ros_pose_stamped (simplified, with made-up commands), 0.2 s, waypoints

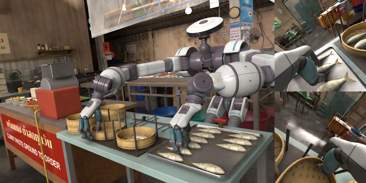R 1045 -147 36, -2 1 -100, 100 -1 -2, 18, tips 22 38 153, 30 77 154, 6 76 154. L 943 289 24, 1 -1 -100, -100 0 -1, 16, tips 22 -33 153, 23 -83 155, 9 -55 85. Base. Camera 1598 749 379, -69 -71 -15, -70 71 -11
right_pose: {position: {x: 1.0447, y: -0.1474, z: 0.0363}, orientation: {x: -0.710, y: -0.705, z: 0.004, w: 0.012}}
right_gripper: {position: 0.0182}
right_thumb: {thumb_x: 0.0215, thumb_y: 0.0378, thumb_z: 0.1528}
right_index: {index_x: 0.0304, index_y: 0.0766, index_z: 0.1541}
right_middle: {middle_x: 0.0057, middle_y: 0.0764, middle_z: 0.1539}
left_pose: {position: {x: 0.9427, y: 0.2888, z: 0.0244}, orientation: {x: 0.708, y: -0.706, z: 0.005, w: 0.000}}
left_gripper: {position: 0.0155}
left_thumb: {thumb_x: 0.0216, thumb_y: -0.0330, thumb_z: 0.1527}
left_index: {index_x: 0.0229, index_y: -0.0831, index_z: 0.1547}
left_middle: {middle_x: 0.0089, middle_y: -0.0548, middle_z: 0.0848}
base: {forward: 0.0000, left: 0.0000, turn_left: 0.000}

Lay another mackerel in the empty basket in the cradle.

right_pose: {position: {x: 1.0451, y: -0.1474, z: 0.0360}, orientation: {x: -0.709, y: -0.705, z: 0.004, w: 0.012}}
right_gripper: {position: 0.0185}
right_thumb: {thumb_x: 0.0211, thumb_y: 0.0383, thumb_z: 0.1529}
right_index: {index_x: 0.0304, index_y: 0.0771, index_z: 0.1542}
right_middle: {middle_x: 0.0057, middle_y: 0.0773, middle_z: 0.1548}
left_pose: {position: {x: 0.9420, y: 0.2889, z: 0.0208}, orientation: {x: 0.708, y: -0.706, z: 0.002, w: 0.002}}
left_gripper: {position: 0.0005}
left_thumb: {thumb_x: 0.0225, thumb_y: -0.0436, thumb_z: 0.1500}
left_index: {index_x: 0.0247, index_y: -0.0706, index_z: 0.1518}
left_middle: {middle_x: 0.0089, middle_y: -0.0548, middle_z: 0.0820}
